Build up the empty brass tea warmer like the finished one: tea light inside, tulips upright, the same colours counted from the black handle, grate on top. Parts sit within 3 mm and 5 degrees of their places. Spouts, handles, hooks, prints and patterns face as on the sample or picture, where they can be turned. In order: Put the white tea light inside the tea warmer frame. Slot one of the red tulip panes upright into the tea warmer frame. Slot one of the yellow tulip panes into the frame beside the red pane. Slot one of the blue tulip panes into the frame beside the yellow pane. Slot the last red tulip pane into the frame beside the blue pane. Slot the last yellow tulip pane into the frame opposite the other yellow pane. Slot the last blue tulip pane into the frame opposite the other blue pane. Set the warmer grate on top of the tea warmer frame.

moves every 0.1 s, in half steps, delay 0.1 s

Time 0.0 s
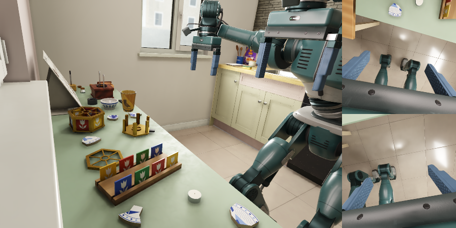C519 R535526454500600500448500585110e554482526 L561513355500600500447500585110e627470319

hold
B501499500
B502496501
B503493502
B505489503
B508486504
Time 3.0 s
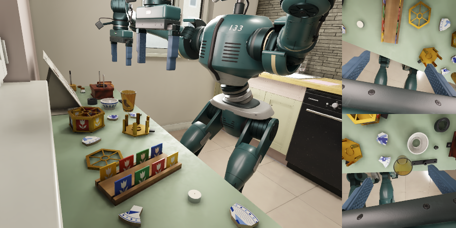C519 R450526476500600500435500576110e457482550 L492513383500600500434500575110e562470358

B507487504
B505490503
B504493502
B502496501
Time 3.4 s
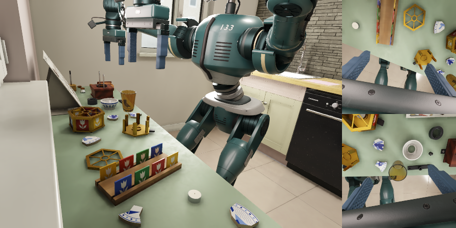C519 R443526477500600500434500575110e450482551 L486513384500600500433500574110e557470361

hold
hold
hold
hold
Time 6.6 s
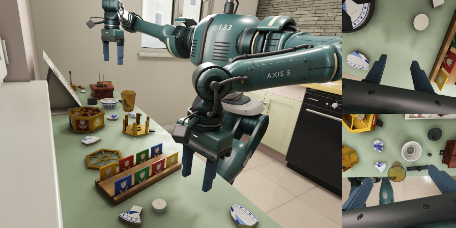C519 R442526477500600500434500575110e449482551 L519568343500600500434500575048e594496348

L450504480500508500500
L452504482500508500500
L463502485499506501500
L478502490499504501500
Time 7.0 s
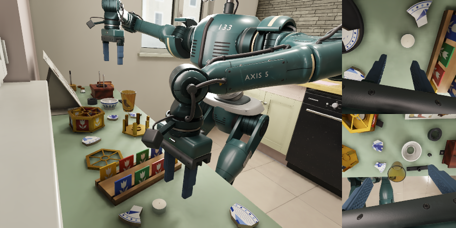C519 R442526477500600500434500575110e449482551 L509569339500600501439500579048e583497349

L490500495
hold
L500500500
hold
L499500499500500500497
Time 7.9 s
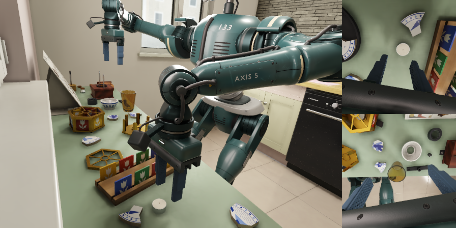C519 R442526477500600500434500575110e449482551 L504570337500600500440500580045e578498349

L479532492
L490534495
L497530500
L500522500
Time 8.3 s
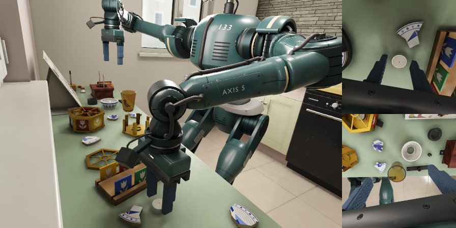C519 R442526477500600500434500575110e449482551 L501577336500600501440500580045e573502351

L500512500
hold
hold
L500500500500500500482
hold
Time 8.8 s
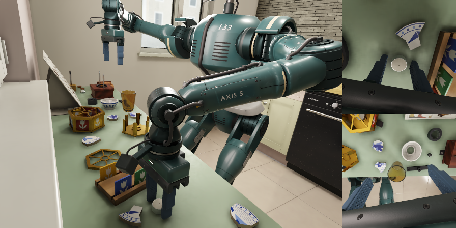C519 R442526477500600500434500575110e449482551 L501579336500600500440500580045e572503351

hold
hold
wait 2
L500498500
L500488500
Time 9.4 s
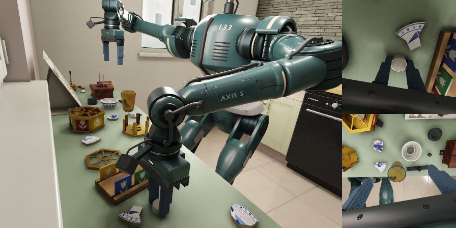C519 R442526477500600500434500575110e449482551 L501579336500600500440500580029e572503351

L500472500e503480497
L500448500
L500428503500502500500
L493424525
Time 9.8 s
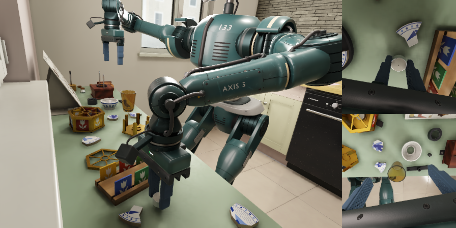C519 R442526477500600500434500575110e449482551 L501573336500600500440500580029e573500350

L486436550500502500500
L479462575500504500500
L475488592e476486506
L474500598501502499500e470490508
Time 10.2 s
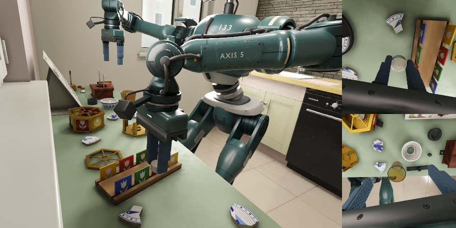C519 R442526477500600500434500575110e449482551 L498559346499600500442500581029e573494350

L474502598501502499500e464492511
L473502599e458498513
L472500597500502500500
L474500598500504500500
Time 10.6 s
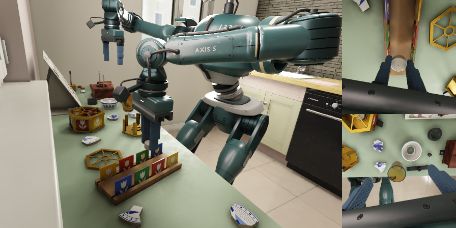C519 R442526477500600500434500575110e449482551 L492559368500600500443500582029e565492353

L473500596
L473500596501502499500
L473500596e444496531
L473500596500502500500e443496535
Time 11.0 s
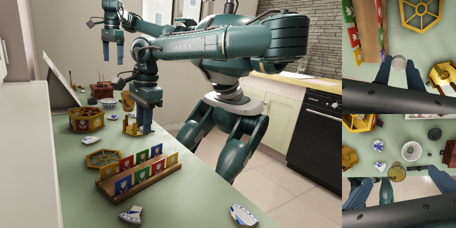C519 R442526477500600500434500575110e449482551 L486559389500600500445500583029e554493357

L473500596e438500542
L472500597501502501500e439502546
L472502595501504501500e440504550
L475510589e446506551
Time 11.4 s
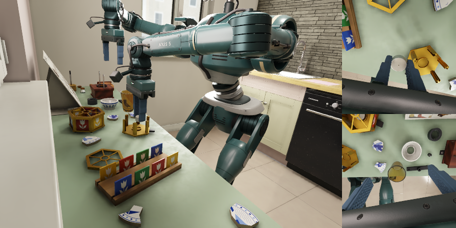C519 R442526477500600500434500575110e449481551 L480559411500600500446500584029e540492367

L478522578
L487544549500502500500
L495558518
L500552503
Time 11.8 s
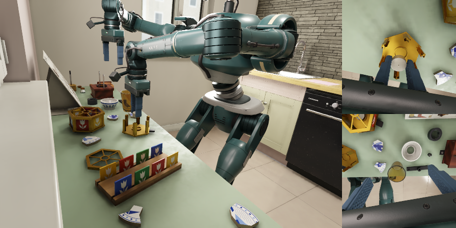C519 R442526477500600500434500575110e449481551 L475564428500600500447500585029e530496377

L500534500
L500516500
hold
hold
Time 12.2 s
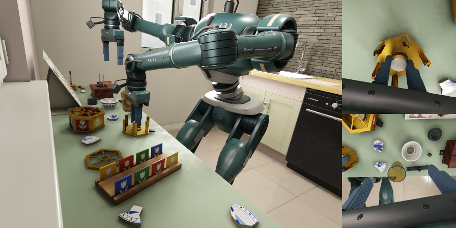C519 R442526477500600500434500575110e449481551 L475573428500600500448500585029e529501378

L500502503
L501506504
L501510504
L500512503
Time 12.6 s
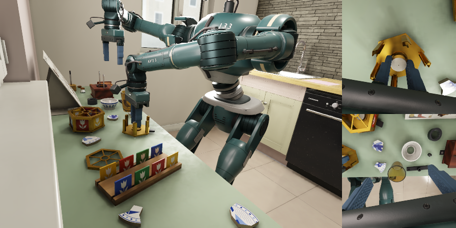C519 R442526477500600500434500575110e449481551 L475574429500600500448500585029e529501378

L500510500
L500508500
L500506500
L500504500
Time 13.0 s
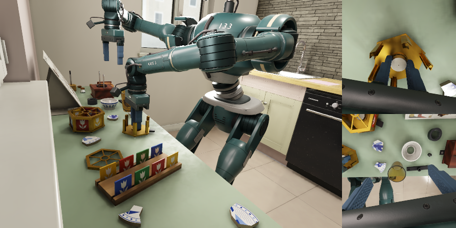C519 R442526477500600500434500575110e449481551 L475576429500600500448500585029e529502378

hold
hold
L500500500500500500512
hold
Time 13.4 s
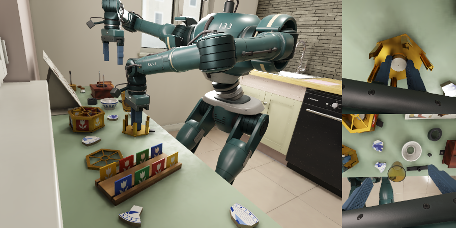C519 R442526477500600500434500575110e449481551 L475576429500600500448500585029e529503378

hold
hold
hold
L500488500
L500474500
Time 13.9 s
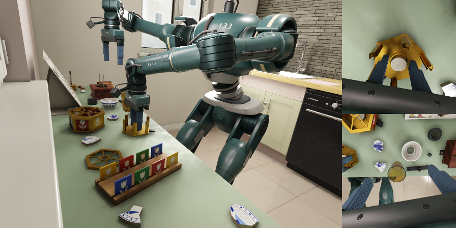C519 R442526477500600500434500575110e449481551 L475576429500600500448500585041e529503378

L500450500
L499432493500498500480
L502438463500496500500
L504460432500492500500
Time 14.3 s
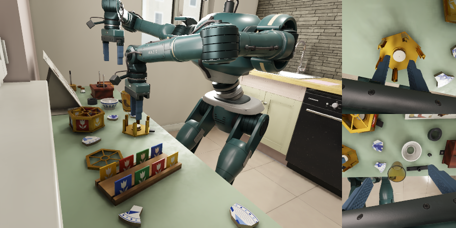C519 R442526477500600500434500575110e449481551 L475564427500600500447500585031e530498377

L504482411500490500500e544482456
L506496404501490499500e547488456
L507502400500488500500
L507502400500488500500
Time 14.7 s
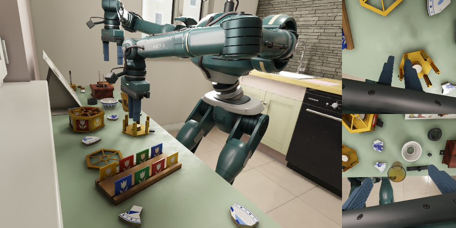C519 R442526477500600500434500575110e449481551 L476560407500600500441500581021e539494368

L506504401500488500500
L506502401500490500500
L506502398499490499500
L506502401499488499500
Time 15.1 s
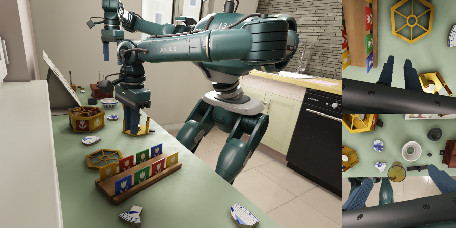C519 R442526477500600500434500575110e449481551 L478561385500600501434499575021e548495361

L505502410499488501500e524498484
L506502420499492501500e518496490
L503500444500494500500
L502502466500496500500
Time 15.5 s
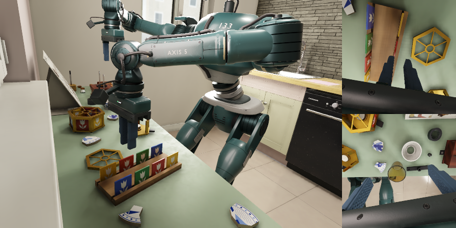C519 R442526477500600500434500575110e449481551 L479561366500600500429500570021e553495357

L501500483
hold
hold
hold
L499510501
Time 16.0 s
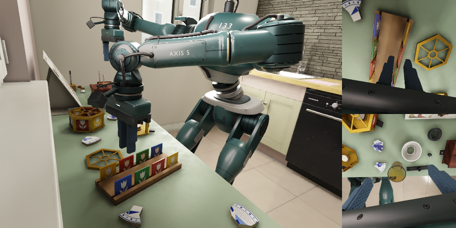C519 R442526477500600500434500575110e449481551 L479562363500600500428500569021e554495357

L497522503
L497538503
L497546503
L500540503
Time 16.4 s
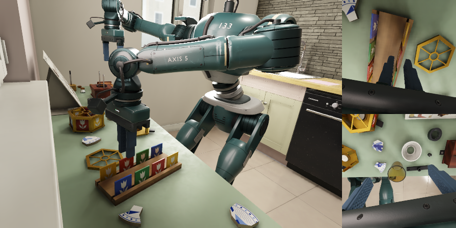C519 R442526477500600500434500575110e449481551 L479566363500600500428500569021e553498358

L500526500
L500514500
hold
hold
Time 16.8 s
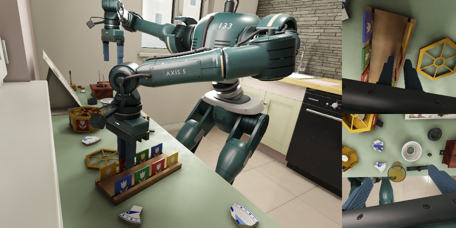C519 R442526477500600500434500575110e449481551 L479573364500600500428500569021e553501358

L500498500500500500479
hold
hold
L500500500
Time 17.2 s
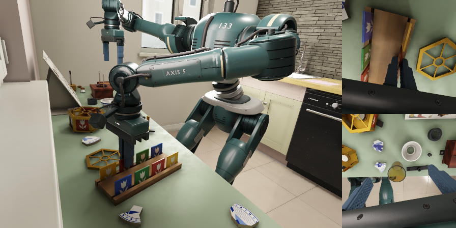C519 R442526477500600500434500575110e449481551 L479573364500600500428500569003e553501358

L500498500
L500488500
L500472500
L499446501500492500500e504468496
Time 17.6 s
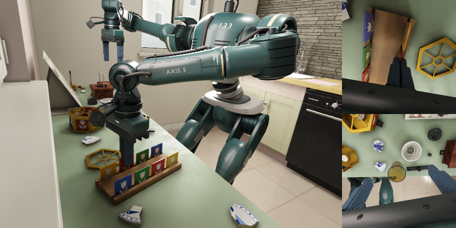C519 R442526477500600500434500575110e449481551 L479571364500600500428500569002e553501358

L500428506500484500500e504460496
L504432529500474500500e503464497
L508448557500468500500e500468500
L509474583500468500500
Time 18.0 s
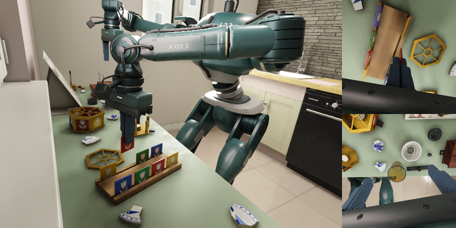C519 R442526477500600500434500575110e449481551 L479557368500600500418500557002e554493357

L511496597501470499500
L511504603501470499500
L512506604501468499500
L511506603501468499500
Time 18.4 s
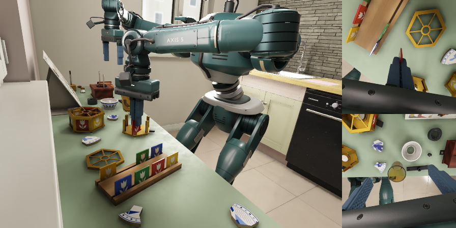C519 R442526477500600500434500575110e449481551 L482555389500600500407500537002e551491359

L511504603500470500500e463494525
L511504603500470500500e457494530
L511504600500470500500e458498532
L510504596500472500500e457502536
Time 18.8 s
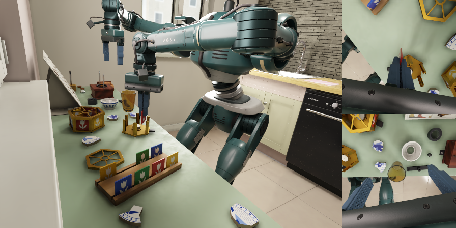C519 R442526477500600500434500575110e449480551 L484556412500600500401500514002e544490364

L509504583501474499500e464502532
L505500560503480500500e471496528
L505502536500488500500e482498519
L502502517
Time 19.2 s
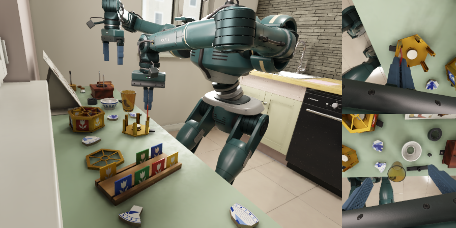C519 R442526477500600500434500575110e449481551 L486557428500600500400500497002e535490371

hold
hold
hold
L500508497
L502516496
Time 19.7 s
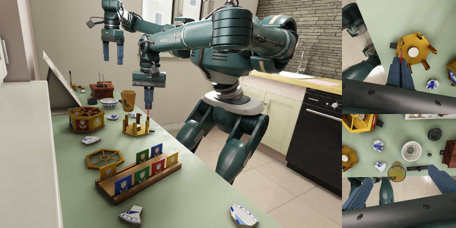C519 R442526477500600500434500575110e449481551 L486557430500600500400500496002e534490372

L502520496
L501520499
L500524500
L500530500
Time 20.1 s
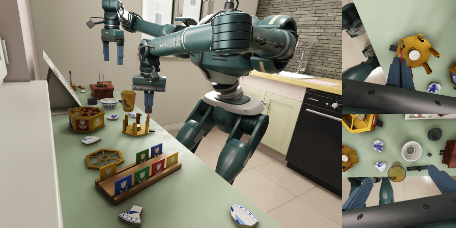C519 R442526477500600500434500575110e449481551 L486561429500600500400500496002e534492372

L500530500
L500528500
L500526500
L500522500
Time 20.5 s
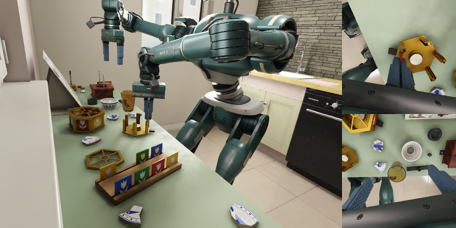C519 R442526477500600500434500575110e449481551 L486567429500600500400500496002e534496372

L500516500
L500512500
L501508499
L501504499
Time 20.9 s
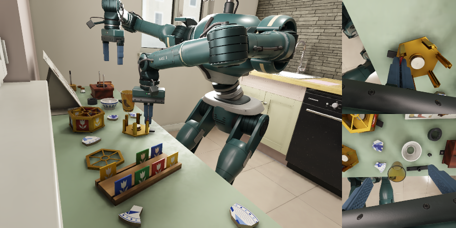C519 R442526477500600500434500575110e449481551 L486571429500600500400500496002e534498373

hold
hold
L500500500500500500500
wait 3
L500500500500500500518
hold
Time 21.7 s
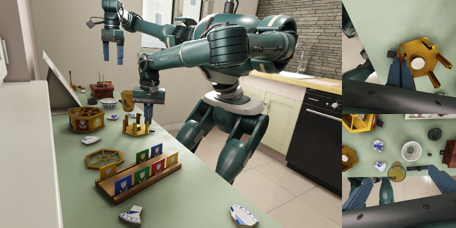C519 R442526477500600500434500575110e449481551 L486571429500600500400500496002e534499372

hold
hold
hold
hold
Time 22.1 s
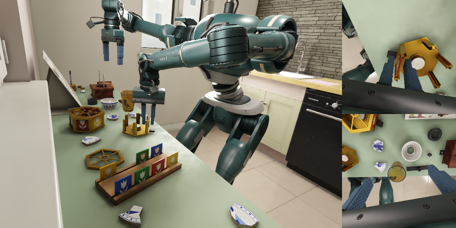C519 R442526477500600500434500575110e449481551 L486571429500600500400500496020e534499372

L500496500
L500488500
L502472496500502500500
L503452489
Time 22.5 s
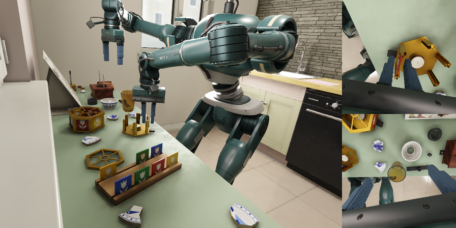C519 R442526477500600500434500575110e449481551 L486569429500600500400500496020e534498372

L510446475500508500500
L520466450500520500500
L527490431500530500500
L530500422500534500500
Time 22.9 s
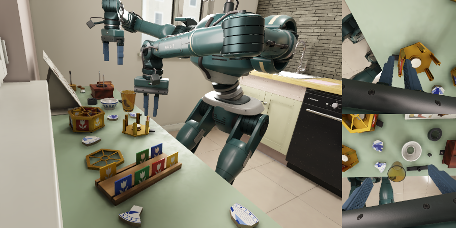C519 R442526477500600500434500575110e449481551 L489561421499600500400499507020e539493367

L532502418500534500500e562494458
L533502417500534500500e565494461
Re500500500 L532502418500534500500e567496464
L532504418500532500500e567496470
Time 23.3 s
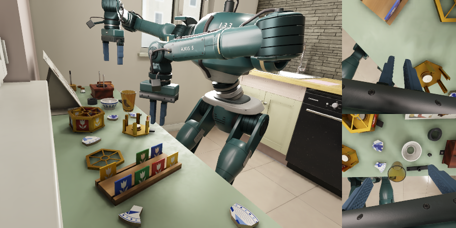C519 R442526477500600500434500575110e449481551 L496561402499600500406499533020e554492357

L530504417500532497500
L532500418500534500500
L532502421500532500500
L528502427500530500500
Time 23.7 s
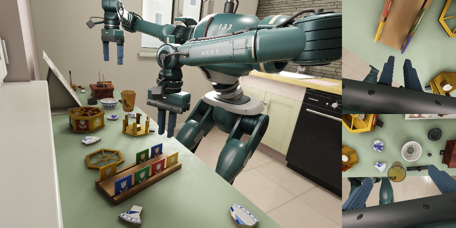C519 R442526477500600500434500575110e449481551 L503562384499600500417499555020e569492351

L523502439500526500500
L515502460500518500500
L508502476499510499500
hold
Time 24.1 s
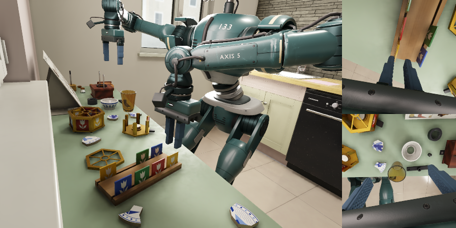C519 R442526477500600500434500575110e449481551 L508562372500600501427499569020e579493349

L500500497
hold
hold
L501508504
L505520506500498500500
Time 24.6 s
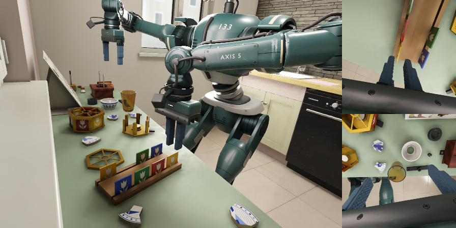C519 R442526477500600500434500575110e449481551 L508562372500600500428500569020e579493349

L505536506e501510499
L504544504e497512500
L503538503500498500500
L501526501
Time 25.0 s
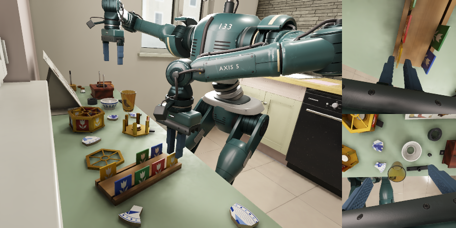C519 R442526477500600500434500575110e449481551 L509570373500600500427500568020e579495349

L500514500
hold
hold
L500498500500500500480
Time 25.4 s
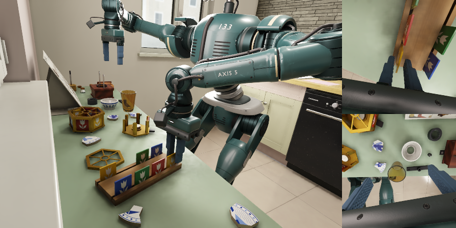C519 R442526477500600500434500575110e449481551 L509573373500600500427500568020e578497349

hold
L500500500
hold
L500498500
